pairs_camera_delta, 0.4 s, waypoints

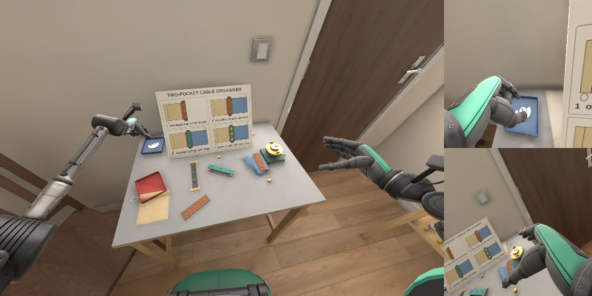R 316 15 450, -78 -8 62, 49 -69 53, 96, tips 15 -12 123, 21 106 124, 4 106 125, -13 107 122, -28 104 102. L -347 -65 694, 34 43 83, 58 61 -55, 18, tips 15 -24 125, 15 -70 126, 6 -43 74, -10 -40 66, -22 -39 60. Base. Camera 543, 1 -70 -71

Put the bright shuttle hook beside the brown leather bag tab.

R: position x=+0 y=+0 z=+0 | L: position x=-2 y=+11 z=+27 rotation rx=+0.2 ry=-0.2 rz=-0.1 grip=+1 thumb thumb_x=+0 thumb_y=-2 thumb_z=+0 index index_x=+0 index_y=+1 index_z=+0 middle middle_x=+0 middle_y=+0 middle_z=-1 ring ring_x=+0 ring_y=+0 ring_z=+0 little little_x=+0 little_y=+0 little_z=+0 | base forward=+0 left=+0 turn_left=+0.0
